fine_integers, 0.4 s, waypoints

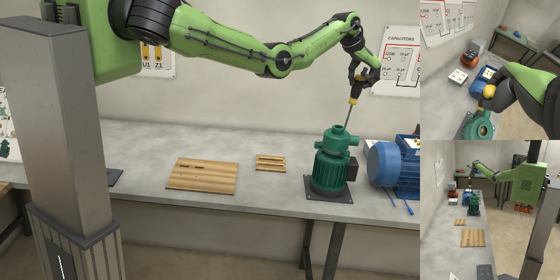R 701 -467 387, 15 16 -98, 51 -86 -6, 23, tips 16 26 124, 24 65 126, 6 64 125, -10 43 56. Base. Camera -530 -760 767, 72 52 -46, 60 -80 2
70146,-46680,38693,-29103,-7982,-2844,2329,1560,2621,12408,2391,6468,12561,560,6433,12470,-1039,4280,5593,0,0,0

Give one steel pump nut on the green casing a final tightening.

70069,-46240,38293,-29341,-5694,-4667,851,1778,4298,11936,2262,5735,12317,619,5601,12190,-1034,4163,5690,-1,-2,3
